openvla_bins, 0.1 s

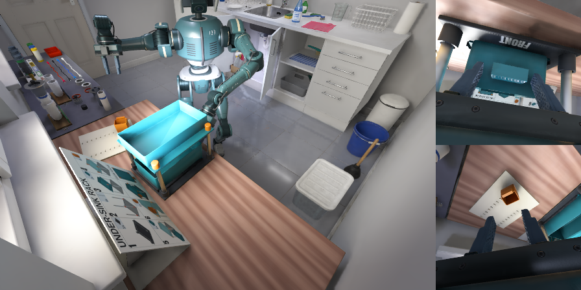R -518 -364 1007, 1 90 44, 100 -1 0, 43. L -111 -43 980, -48 87 9, 76 46 -46, 79. Base. Camera 742, 0 -70 -71

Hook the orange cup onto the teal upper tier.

128 132 129 128 138 135 193 136 121 133 128 128 128 183 128 128 128
